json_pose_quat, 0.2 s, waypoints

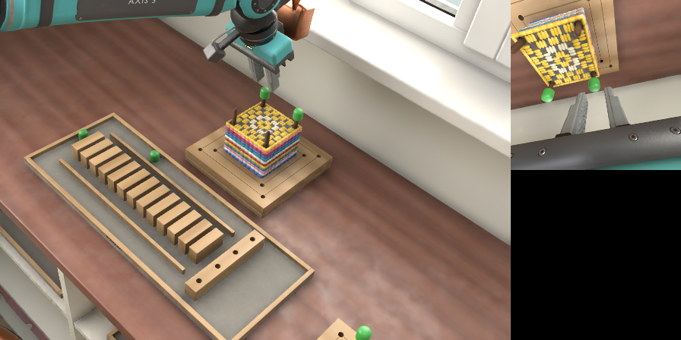R 751 -252 960, 34 -5 -94, 16 99 0, 27. Camera -34 -667 1593, 64 33 -70, 55 -83 11
{"arm": {"position": [0.751, -0.252, 0.960], "rotation": [0.173, 0.080, 0.981, -0.014], "gripper": 0.027}}

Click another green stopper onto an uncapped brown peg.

{"arm": {"position": [0.730, -0.240, 0.980], "rotation": [0.175, 0.080, 0.981, -0.014]}}
